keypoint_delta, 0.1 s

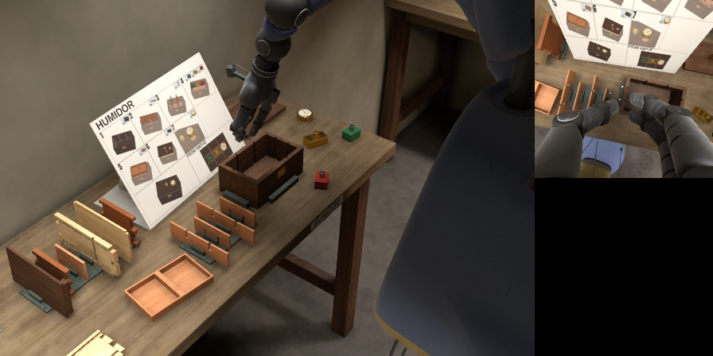R -55 945 1390, -25 96 15, 48 -1 88, 16, tips 0 -20 177, 15 18 178, -15 18 178. Base. Camera 1175, 0 62 79, 100 0 0

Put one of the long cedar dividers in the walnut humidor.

R468536458517505489527505493t500500500i500500500m500500500 B500500500
